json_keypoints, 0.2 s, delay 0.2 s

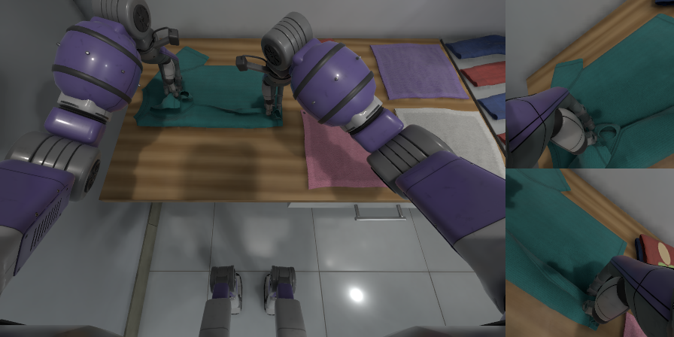R 536 -44 801, -35 0 -94, 94 -1 -35, 0, tips 16 44 122, 19 59 125, 4 55 123, -13 54 122. L 586 217 820, -36 0 -93, -93 1 36, 0, tips 16 -45 122, 21 -58 125, 4 -54 124, -12 -51 122. Base. Head 0 66. Camera 155 0 1262, 41 0 -91, 0 -100 0
{"right": {"points": [578.5, -44.8, 913.7, 526.8, -44.3, 805.0, 545.5, -44.4, 797.9], "thumb": [15.6, 44.2, 121.8], "index": [19.0, 58.5, 124.7], "middle": [4.4, 55.0, 123.2], "ring": [-12.7, 53.8, 121.7]}, "left": {"points": [628.6, 216.6, 931.5, 576.2, 217.2, 823.1, 594.9, 217.1, 815.9], "thumb": [15.9, -44.7, 121.9], "index": [20.7, -57.8, 125.4], "middle": [3.7, -54.0, 123.6], "ring": [-12.2, -51.4, 121.7]}, "base": [0.0, 0.0, 0.000], "head": [0.001, 1.150]}

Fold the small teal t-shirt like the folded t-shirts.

{"right": {"points": [586.9, -44.9, 900.3, 529.1, -44.5, 794.6, 547.4, -44.6, 786.5], "thumb": [18.7, 66.3, 110.6], "index": [19.5, 41.3, 117.7], "middle": [4.8, 50.7, 122.0], "ring": [-12.7, 53.7, 121.8]}, "left": {"points": [647.9, 216.3, 907.5, 590.7, 216.9, 801.6, 609.0, 216.7, 793.6], "thumb": [18.5, -67.0, 110.6], "index": [19.8, -38.8, 117.4], "middle": [4.3, -48.4, 120.8], "ring": [-12.2, -51.3, 121.7]}, "base": [-0.2, -0.2, 0.000]}
